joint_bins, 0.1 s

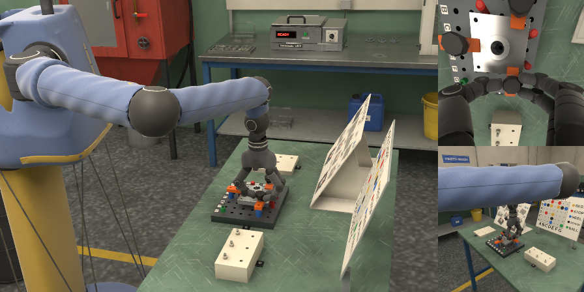R joints 92 38 -102 104 -80 -2 164, 748 -196 74, 1 -1 -100, 99 -16 1, 25, tips 0 -25 158, 15 23 160, -15 23 160. Torso joints 751. Base. Camera 871 -1678 945, -15 90 -42, 99 14 -6

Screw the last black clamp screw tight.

129 128 127 128 129 128 96 50 128 128 128 128 128 128 128 128 128 128 128 128 128
